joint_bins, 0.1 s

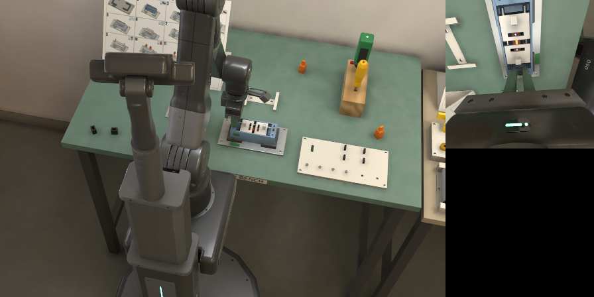R joints 4 31 122 0 26 86, 351 -86 66, 0 0 -100, -100 1 0, 13. Torso joints 509. Base. Camera -758 -253 1432, 59 11 -80, 20 -98 2

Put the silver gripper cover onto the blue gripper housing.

128 126 128 128 131 128 30 128 128 128 128
